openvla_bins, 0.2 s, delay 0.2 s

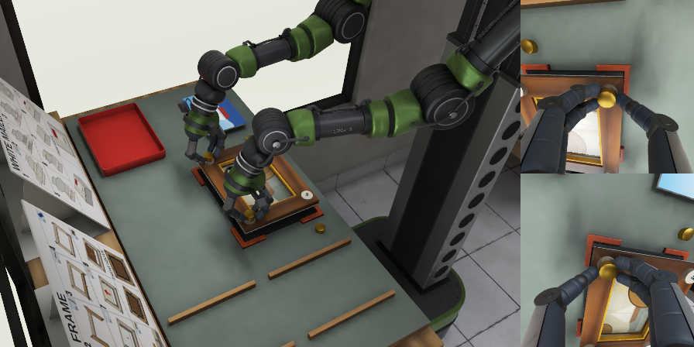R -131 -48 1344, 5 63 78, 69 -58 43, 22, tips 0 -20 145, 12 19 147, -12 19 147. L -24 89 1215, 8 66 75, -92 34 -21, 19, tips 0 19 146, 12 -18 147, -12 -17 147. Base. Camera 1886, 5 -70 -71

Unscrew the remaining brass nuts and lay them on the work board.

129 128 128 133 70 69 4 128 128 128 128 128 128 128 128 128 129 128 128 132 71 68 5 128 123 126 128 131 126 128 132 126 128 128 128
